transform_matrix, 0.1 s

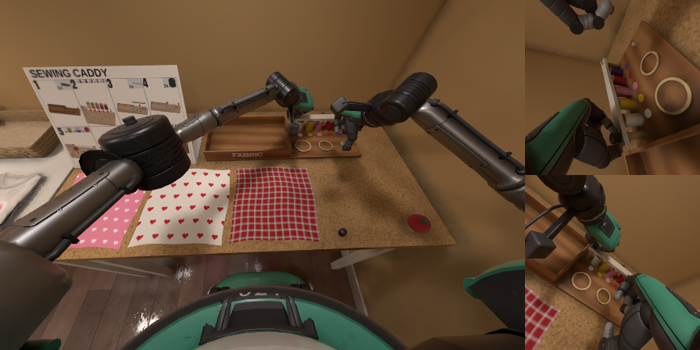R 495 -242 932, 0 0 -100, 100 -1 0, 24, tips 16 19 106, 17 74 108, 6 43 74, -10 40 66, -21 39 60. L 673 -142 891, 56 14 -82, -26 97 0, 7, tips 14 -31 124, 15 -61 125, 7 -45 63, -10 -43 56, -22 -42 51. Base. Camera 125 -3 1295, 57 -2 -82, -4 -100 0
right matrix: 0.009 1.000 -0.001 0.495 1.000 -0.009 0.002 -0.242 0.002 -0.001 -1.000 0.932; gripper: 0.024; thumb: 0.016 0.019 0.106; index: 0.017 0.074 0.108; middle: 0.006 0.043 0.074; ring: -0.010 0.040 0.066; little: -0.021 0.039 0.060
left matrix: -0.791 -0.256 0.556 0.673 -0.212 0.967 0.144 -0.142 -0.574 -0.004 -0.819 0.891; gripper: 0.007; thumb: 0.014 -0.031 0.124; index: 0.015 -0.061 0.125; middle: 0.007 -0.045 0.063; ring: -0.010 -0.043 0.056; little: -0.022 -0.042 0.051
base: 0.000 0.000 0.000

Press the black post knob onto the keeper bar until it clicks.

right matrix: 0.010 1.000 -0.002 0.496 1.000 -0.010 0.002 -0.243 0.002 -0.002 -1.000 0.931; thumb: 0.017 0.019 0.107
left matrix: -0.794 -0.256 0.552 0.673 -0.210 0.967 0.146 -0.142 -0.571 0.000 -0.821 0.896; gripper: 0.009; thumb: 0.015 -0.030 0.124; index: 0.015 -0.064 0.125; ring: -0.010 -0.044 0.056
base: 0.000 0.000 0.001
